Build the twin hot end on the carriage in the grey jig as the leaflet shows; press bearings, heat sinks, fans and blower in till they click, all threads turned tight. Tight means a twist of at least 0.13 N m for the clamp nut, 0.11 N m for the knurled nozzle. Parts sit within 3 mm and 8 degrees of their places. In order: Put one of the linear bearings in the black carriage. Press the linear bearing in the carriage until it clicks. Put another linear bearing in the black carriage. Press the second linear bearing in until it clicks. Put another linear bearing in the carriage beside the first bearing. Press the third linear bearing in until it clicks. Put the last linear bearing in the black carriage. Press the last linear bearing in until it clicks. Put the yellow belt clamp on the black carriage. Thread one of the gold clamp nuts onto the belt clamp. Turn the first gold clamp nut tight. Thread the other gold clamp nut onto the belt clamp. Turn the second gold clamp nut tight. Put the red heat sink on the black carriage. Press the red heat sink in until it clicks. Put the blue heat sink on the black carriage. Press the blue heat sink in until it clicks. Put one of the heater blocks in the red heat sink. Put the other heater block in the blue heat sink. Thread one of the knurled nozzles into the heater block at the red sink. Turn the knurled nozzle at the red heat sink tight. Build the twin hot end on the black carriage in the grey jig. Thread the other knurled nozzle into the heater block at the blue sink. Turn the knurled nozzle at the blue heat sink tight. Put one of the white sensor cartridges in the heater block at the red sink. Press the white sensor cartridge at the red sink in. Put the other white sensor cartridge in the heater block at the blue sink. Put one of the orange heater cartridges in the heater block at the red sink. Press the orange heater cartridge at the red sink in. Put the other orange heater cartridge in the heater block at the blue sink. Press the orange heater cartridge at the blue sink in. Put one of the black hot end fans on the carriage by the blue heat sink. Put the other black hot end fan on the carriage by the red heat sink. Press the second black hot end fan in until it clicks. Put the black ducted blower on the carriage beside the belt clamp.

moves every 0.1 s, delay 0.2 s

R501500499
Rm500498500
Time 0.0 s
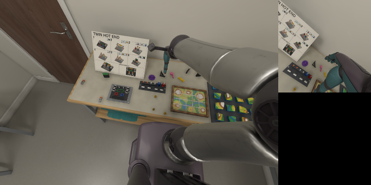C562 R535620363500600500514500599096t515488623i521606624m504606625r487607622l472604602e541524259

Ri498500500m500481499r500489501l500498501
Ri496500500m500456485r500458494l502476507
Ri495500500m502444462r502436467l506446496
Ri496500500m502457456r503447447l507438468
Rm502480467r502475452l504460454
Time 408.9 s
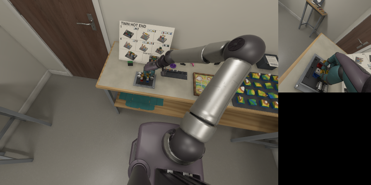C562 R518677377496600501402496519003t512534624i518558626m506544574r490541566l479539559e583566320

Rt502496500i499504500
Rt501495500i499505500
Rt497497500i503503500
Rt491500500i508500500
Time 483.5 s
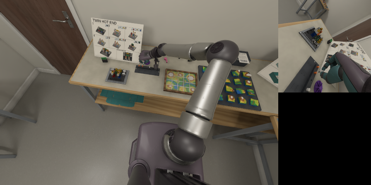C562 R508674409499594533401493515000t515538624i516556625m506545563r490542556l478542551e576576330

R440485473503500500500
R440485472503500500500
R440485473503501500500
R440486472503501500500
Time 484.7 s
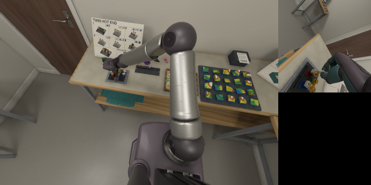C562 R452666385500591542401493515000t515538624i516556625m506545563r490542556l478542551e532560327

hold
hold
hold
R501501500501500501500
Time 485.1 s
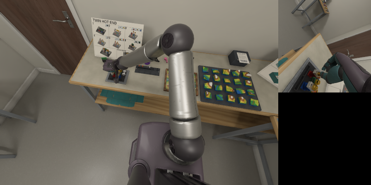C562 R451670384500591542401493515000t515538624i516556625m506545563r490542556l478542551e532561328

R500503500
R500505500501501501500
R500505500
R500504499
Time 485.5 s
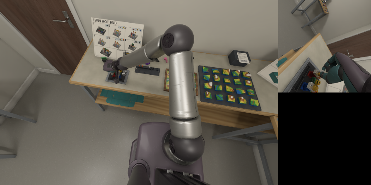C562 R451670385499591542401492515000t515538624i516556625m506545563r490542556l478542551e532562329

hold
hold
hold
R501500499
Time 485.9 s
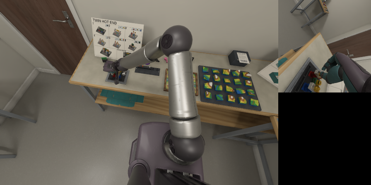C562 R450672385499590543402491516000t515538624i516556625m506545563r490542556l478542551e532563329

R501501499
R501502499500500501500
R501502499499500501500
R502501500495500501500
R502499502492500502500
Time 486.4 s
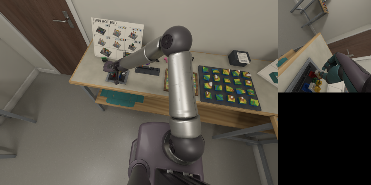C562 R450673385499590543402491516000t515538624i516556625m506545563r490542556l478542551e532564330

R501498502493500502500
R501498501496500501500
hold
hold
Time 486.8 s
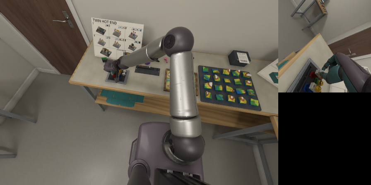C562 R450673385497593536402490517000t515538624i516556625m506545563r490542556l478542551e535566331

R501499499
hold
R501501499
R501503499
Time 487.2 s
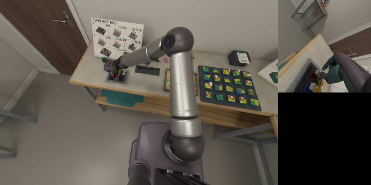C562 R450673385497594535402491517000t515538624i516556625m506545563r490542556l478542551e534566331

R501505499
R501505499
R501506499
R501505499
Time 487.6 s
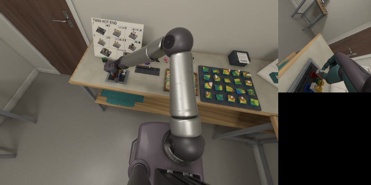C562 R450674385497594535402491517000t515538624i516556625m506545563r490542556l478542551e534567332

R501504499
hold
hold
hold
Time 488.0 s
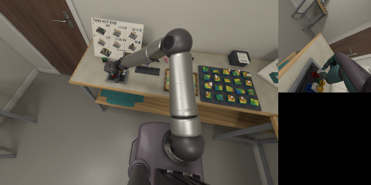C562 R450676386497594535402491517000t515538624i516556625m506545563r490542556l478542551e534568333

R501500499t502505498i501495498
R501499499t499500500i500499500
Rt500498500i500502500
R501498499499500500500t500496500i499504500
R501495500495500500500
R501490501490500500500
R501487502485500501500t500498500m500498503r500499504l500499503e495496497
R501487502482500501500i500501500m500497505e493499498
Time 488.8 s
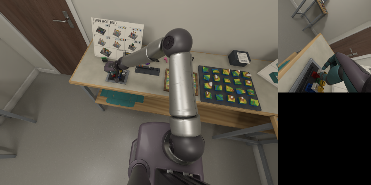C562 R450675385497594533402491517003t515534624i516560625m506545563r490542556l478542551e534568332

R503488503480500501500i500501500m500499507r500497504l501498506
R505491503481500500500m500500505r500499505
R505494502486500500500m500500504l500500503
Rm500500502r500501503l500500502
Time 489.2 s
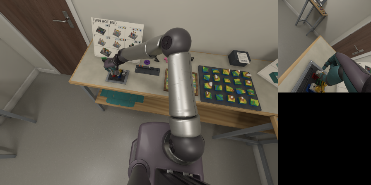C562 R450672386496599513402494518004t515533624i516561625m507542567r490540560l478540554e533567332

R501498499m500500502r500500502l500500502
Rm500500502r500500502
Rm500500502
R501499499t500504500i500496500m500501502
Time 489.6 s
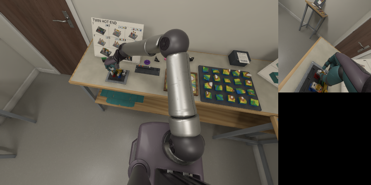C562 R452670386496600500402496519005t515532624i516562625m507543572r490540565l479540559e532568332

hold
Ri500496500
Rt500503500i500495500
Rt500503500
Rt500503500i500495500
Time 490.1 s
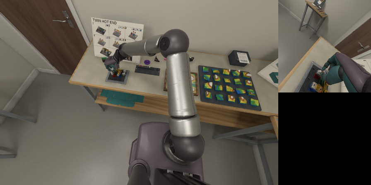C562 R452670386496600501402496519000t515536624i516558625m507543574r490540566l479540559e532568332

Rt500503501i500495500
Rt500503501
Rt500504500
Rt501505498i501495498
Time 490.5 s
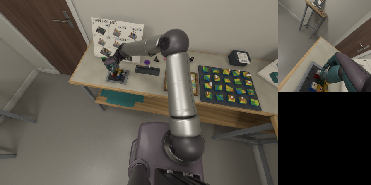C562 R452670386496600501402496519000t515539624i516553626m507543574r490540566l479540559e532568332

Rt501509497i502490497m500500498r500501498l500500499
Rt501505498i501494498m500500497r500500497l500500497
Rm500500497r500500497
R501501499m500500497r500500497
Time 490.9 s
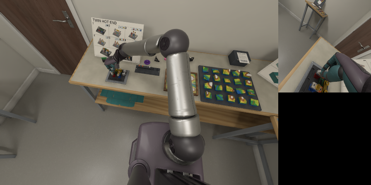C562 R452670386496600501402496519000t515541624i517551626m507544573r490540565l478540559e532568332

R501503499t500503499i500501500m500500499r500501499
R501505499m500500501r500500501l501500501
R501505499m500500503r500500503l501500502
R501505499
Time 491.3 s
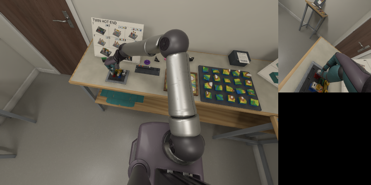C562 R452671386496600501402496519000t515539625i517549625m507544570r490540562l478540556e532569333

R501504498r500500502l500500502
R501505498m500500501
R501505498
R501506499
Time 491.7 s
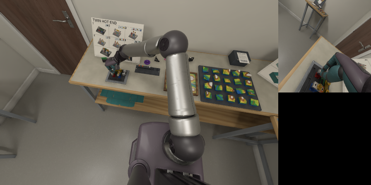C562 R452673386496600501402496519000t515538625i517549625m507544573r490540565l479539559e532570333

R501508499t500504499
hold
Rt500504499i500503501
Ri500504501
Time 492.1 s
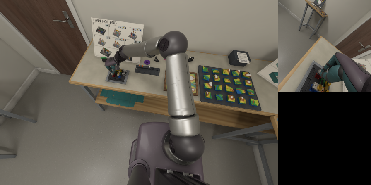C562 R451674386496600501402496519000t515537625i517548625m507543573r490540565l479539559e532571334

hold
Rt500504499
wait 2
Ri499505501
Rt500503498
R503506498i500505501
R502504498t500504498
R502501499t500507498i500502500m500500499l500500499
R501499498i500501500m500500498r500500498l500500498
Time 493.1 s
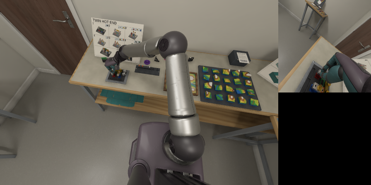C562 R451673387496600501402496519000t514536625i518548624m507543573r490540565l479539559e532571334

R501497498m500500497r500500497
R500495499i500502500m500500497l500500498
R500494499i500502500r500501498l500500498
Ri500502500
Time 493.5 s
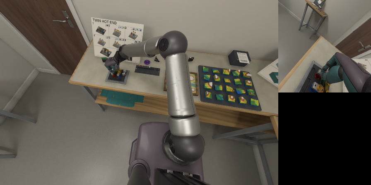C562 R451673386496600501402496519000t514538624i518548625m507544571r490540564l479540557e532571334

Rt500505499
hold
Rt500504499i500502500
Rt500503498i500503500r500500501l501500501
Ri500503500m500500501
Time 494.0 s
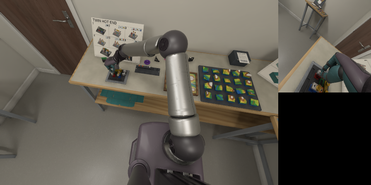C562 R451672386496600501402496519000t514538624i518549625m507544570r490541562l478540556e532570333

Ri500502500
Rt501505499i501501500
R503492499501500500500t500503499i500503500
R506482500t500496500i499510501m500500502r500499502l500500502
R519477505503500500500t500490500i499516501m500500503r500499503
R536481510505500500500t500490500i497515500m500500504
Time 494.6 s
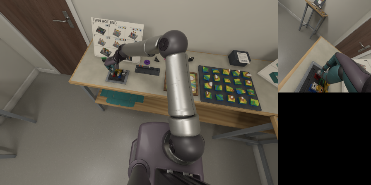C562 R451672386497600501402496519000t514538624i519549625m507544570r490541563l479539557e532570333

R551491515506500500500i498509500l500500502
R558500517506499499500t500498501
R559505518506499499500
R559507518507499499500i499500500
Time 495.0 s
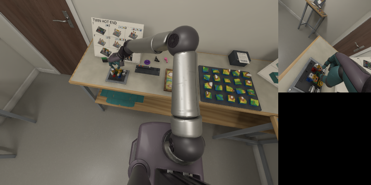C562 R462665390497600506402496519010t514529624i516565626m507543574r491540565l479539559e540564331

R560508518507500500500t501501500
R561508518507500499500
R560508518507500499500t501501500
R559508518507500499500t500501500e536510497
